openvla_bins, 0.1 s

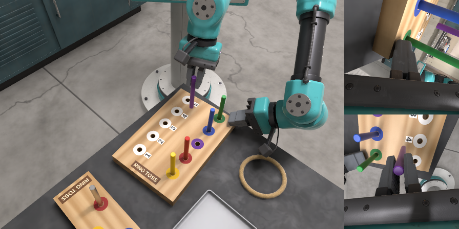R 57 -86 737, -11 83 55, -94 -26 20, 11. L 173 12 804, -83 9 55, -47 -65 -60, 0. Camera 691, 0 -61 -80

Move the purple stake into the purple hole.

130 142 119 128 128 128 1 128 128 128 128 128 128 1
